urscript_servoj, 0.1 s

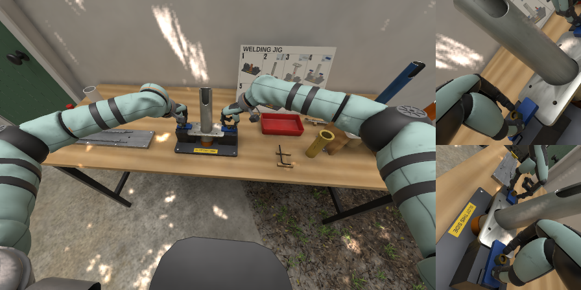R joints 87 37 -76 75 115 -57 -8, 571 -1 922, 0 -2 -100, 30 95 -2, 12, tips 13 22 105, 13 58 106, 5 36 62. L joints 67 60 -59 104 73 -75 73, 571 184 925, 1 0 -100, -98 20 -1, 9, tips 13 -24 105, 13 -55 106, 6 -37 62. Torso joints 235. Base. Head 5 45. Camera 145 7 1352, 60 6 -79, 8 -100 -1
servoj([1.5126, 0.6469, -1.3242, 1.3041, 2.0142, -0.9981, -0.1340]) # right
rq_move(217) # right
set_thumb([0.013, 0.022, 0.105]) # right
set_index([0.013, 0.058, 0.106]) # right
set_middle([0.005, 0.036, 0.062]) # right
servoj([1.1772, 1.0490, -1.0347, 1.8181, 1.2673, -1.3137, 1.2714]) # left
rq_move(227) # left
set_thumb([0.013, -0.024, 0.105]) # left
set_index([0.013, -0.055, 0.106]) # left
set_middle([0.006, -0.037, 0.062]) # left
set_torso([0.235])
set_base([0.000, 0.000, 0.0000])
set_head([0.0801, 0.7803])

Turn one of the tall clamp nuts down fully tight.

servoj([1.4780, 0.5091, -1.1755, 1.0135, 2.3381, -1.3744, -0.6533]) # right
rq_move(234) # right
set_thumb([0.014, 0.028, 0.104]) # right
set_index([0.014, 0.053, 0.105]) # right
set_middle([0.005, 0.037, 0.062]) # right
servoj([1.1771, 1.0493, -1.0346, 1.8173, 1.2698, -1.3136, 1.2670]) # left
rq_move(228) # left
set_index([0.013, -0.054, 0.106]) # left
set_base([0.000, 0.000, -0.0002])
set_head([0.0782, 0.7825])
